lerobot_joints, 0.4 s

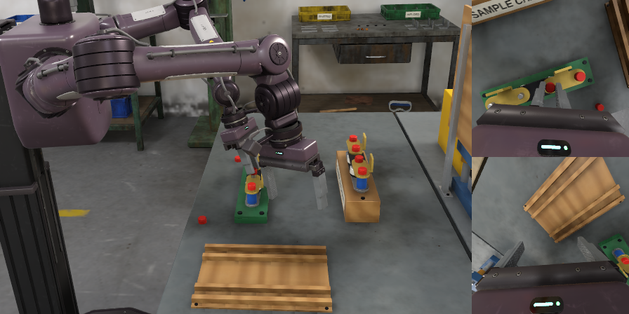R joints 123 55 -125 90 -76 11 79, 550 -367 182, 16 -4 -99, -69 71 -15, 110. L joints 103 15 -111 101 -59 -7 -38, 495 -33 93, 28 -18 -94, -54 -84 0, 20. Torso joints 713. Base. Camera 387 -1262 684, 5 91 -41, 100 -7 -4
{"right_j1.pos": 123.4, "right_j2.pos": 54.6, "right_j3.pos": -125.1, "right_j4.pos": 90.3, "right_j5.pos": -76.0, "right_j6.pos": 11.1, "right_j7.pos": 78.6, "right_grip.pos": 100, "left_j1.pos": 102.9, "left_j2.pos": 15.4, "left_j3.pos": -110.7, "left_j4.pos": 100.8, "left_j5.pos": -58.5, "left_j6.pos": -6.9, "left_j7.pos": -37.7, "left_grip.pos": 18, "t1.pos": 713.4, "forward.pos": 0.0, "left.pos": 0.0, "turn_left.pos": 0.0}

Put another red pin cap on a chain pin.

{"right_j1.pos": 123.4, "right_j2.pos": 54.6, "right_j3.pos": -125.1, "right_j4.pos": 90.3, "right_j5.pos": -76.0, "right_j6.pos": 11.1, "right_j7.pos": 78.6, "right_grip.pos": 100, "left_j1.pos": 102.1, "left_j2.pos": 15.2, "left_j3.pos": -111.2, "left_j4.pos": 100.3, "left_j5.pos": -57.9, "left_j6.pos": -7.5, "left_j7.pos": -38.1, "left_grip.pos": 1, "t1.pos": 713.4, "forward.pos": 0.0, "left.pos": 0.1, "turn_left.pos": 0.0}
